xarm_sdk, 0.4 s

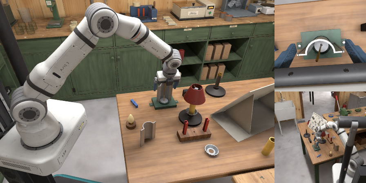R 519 435 109, -13 30 -94, 92 38 0, 103. Base. Camera 571 -443 735, -18 78 -60, 98 22 -1
arm.set_servo_cartesian([519.2, 434.6, 109.4, -179.8, -19.2, 112.4])
arm.set_gripper_position(793)
base.move(0.0, 0.0, 0.0)

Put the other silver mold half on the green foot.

arm.set_servo_cartesian([526.8, 388.8, 174.8, -183.3, -16.4, 101.5])
arm.set_gripper_position(799)
base.move(0.1, 0.0, 0.0)
